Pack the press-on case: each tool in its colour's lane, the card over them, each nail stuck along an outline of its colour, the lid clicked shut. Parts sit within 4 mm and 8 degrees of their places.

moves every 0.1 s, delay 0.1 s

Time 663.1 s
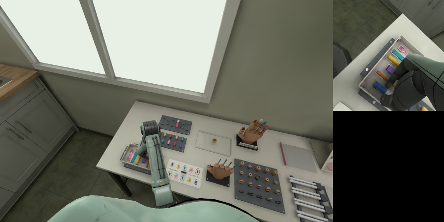C548 R481706346547588489415548520008t519536648i521575650m508553579r487550571e501666271 E541549

Ri500502500m500500503
Rt501497501
hold
Ri499502500
Ri499503500
hold
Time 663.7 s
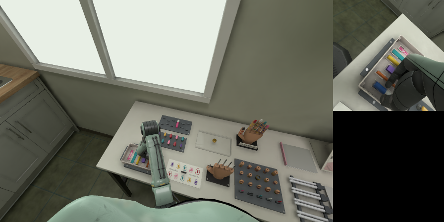C548 R481706346547588489415548520008t520536648i521575650m508552583r487549574e501666271 E541549

Rt500497500
R500500500501500499500
R500500498506500498500t500496501i499503501
R499500496511500497500t500496501i499503501
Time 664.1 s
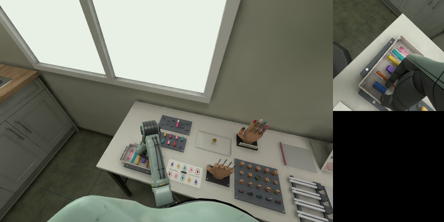C548 R481705346548587490415549520009t520536648i521576650m508552583r487549574e501666271 E541549

R499501495512500496500
R499501495513500496500i499504501
R499501495513500496500
R499501495512500496500
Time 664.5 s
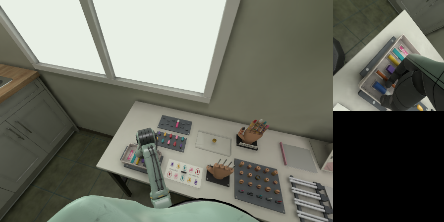C548 R481705345552585505418549529009t519535648i521576650m508552583r487549574e502668261 E541549

R500501497507500497500
hold
hold
Rt501499500i500499500m500500507r500499506
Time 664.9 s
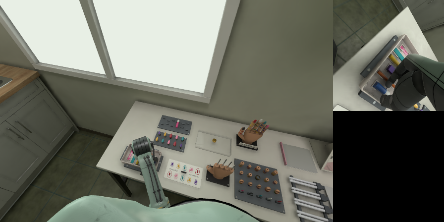C548 R481705344556582514420548535010t519535648i521577650m508552583r487549574e504669255 E541549

Rt501504500i501494500
Rt500504500
Rt500504500i501494500
Rt500504500i501494500
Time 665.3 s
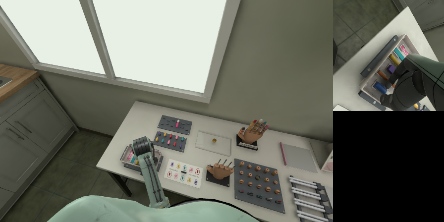C548 R481705344556582514420549534005t520538649i521573651m508552589r487548579e504669254 E541549

Rt500504500i501494500
Rt500504500i501494500
Rt500504500i500500499
Rt500504500
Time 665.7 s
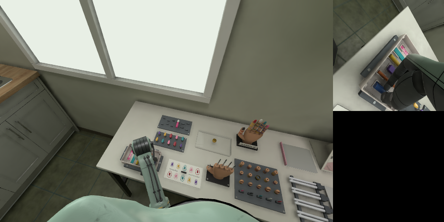C548 R481705344556582514420549534000t520542649i522567651m508552590r487548579e504669254 E541549

Rt500504500
R501500499t500504500
R500500498t500504500i500501500
R499500496t500501500i500499500
